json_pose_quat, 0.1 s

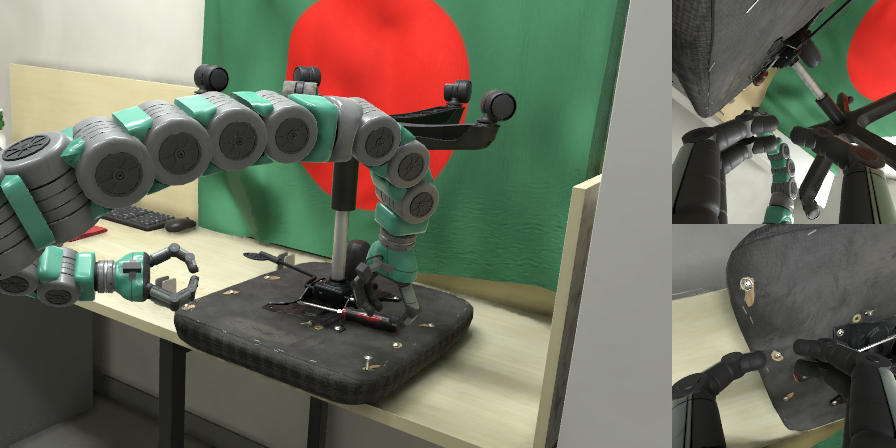R 723 -580 131, 18 15 -97, 31 93 20, 26, tips 0 -26 130, 12 17 131, -12 17 131. L 681 -235 152, 58 -82 1, 58 42 70, 11, tips 0 15 130, 12 -13 131, -12 -14 131. Camera -406 -931 591, 90 36 -25, 39 -92 7
{"right": {"position": [0.723, -0.580, 0.131], "rotation": [0.075, 0.162, 0.980, 0.088], "gripper": 0.026, "thumb": [0.000, -0.026, 0.130], "index": [0.012, 0.017, 0.131], "middle": [-0.012, 0.017, 0.131]}, "left": {"position": [0.681, -0.235, 0.152], "rotation": [0.706, 0.536, 0.458, -0.064], "gripper": 0.011, "thumb": [0.000, 0.015, 0.130], "index": [0.012, -0.013, 0.131], "middle": [-0.012, -0.014, 0.131]}}

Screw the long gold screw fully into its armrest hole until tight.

{"right": {"position": [0.718, -0.581, 0.130], "rotation": [0.065, 0.089, 0.991, 0.079], "gripper": 0.018, "thumb": [0.000, -0.019, 0.130], "index": [0.012, 0.016, 0.131], "middle": [-0.012, 0.016, 0.131]}, "left": {"index": [0.012, -0.014, 0.131]}}
